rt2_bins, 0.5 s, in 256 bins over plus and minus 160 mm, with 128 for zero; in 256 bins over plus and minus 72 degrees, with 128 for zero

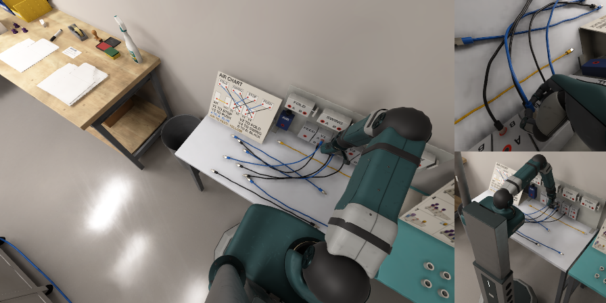R 641 -53 950, 40 -59 -70, 0 77 -64, 3, tips 17 34 106, 18 58 107, 6 45 62. Base. Camera -6 204 1846, 38 22 -90, 50 -86 0

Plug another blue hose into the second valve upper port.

0 137 128 128 128 127 127 254 128 128 128 128 128 128 128 128 128 128 128 128
